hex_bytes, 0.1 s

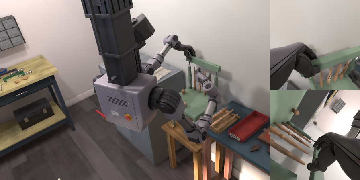R 356 887 1475, 54 0 84, -84 0 54, 56, tips 15 12 125, 24 84 126, 5 83 126, -14 83 122, -35 80 110. L 298 826 1629, 32 87 -38, -82 5 -57, 19, tips 15 -31 124, 22 -65 126, 5 -65 126, -12 -65 121, -32 -65 109. Base. Camera 1110, -9 53 84, 99 16 0

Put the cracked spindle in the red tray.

8408477AB8358057F29508008247FF7FC7D78008007D28008047D580080D7D2801800800800800800800F4C80080080080080080080080080080080080080180C7F4800800800
